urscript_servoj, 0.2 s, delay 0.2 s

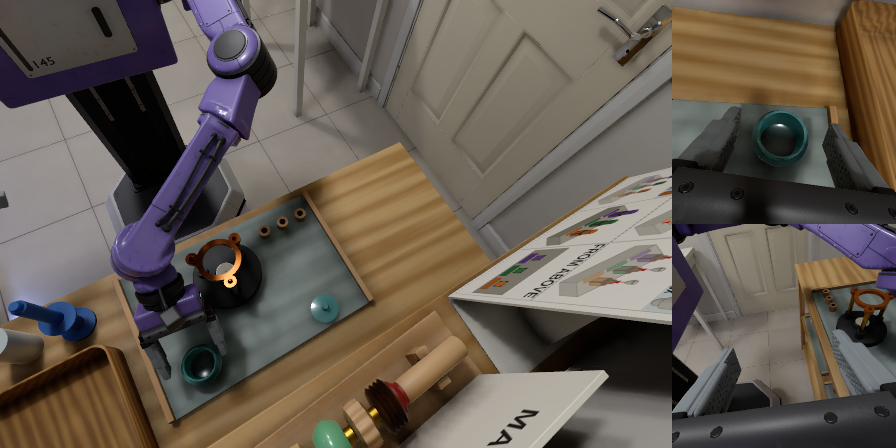R joints 139 99 48 134 -15 -72 134, 352 -170 263, 1 92 -40, 100 1 5, 94. L joints 94 3 69 63 40 60 59, 711 -34 102, 73 -6 -68, -9 -100 0, 85. Torso joints 667. Camera 822 87 781, -29 29 -91, 49 86 12
servoj([2.4338, 1.7356, 0.8358, 2.3343, -0.2596, -1.2504, 2.3355]) # right
rq_move(0) # right
servoj([1.6417, 0.0584, 1.2074, 1.1052, 0.6931, 1.0534, 1.0299]) # left
rq_move(26) # left
set_torso([0.667])

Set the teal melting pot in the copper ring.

servoj([2.4337, 1.7353, 0.8353, 2.3335, -0.2586, -1.2504, 2.3345]) # right
servoj([1.6228, 0.0423, 1.2081, 1.0678, 0.6948, 1.0348, 1.0236]) # left
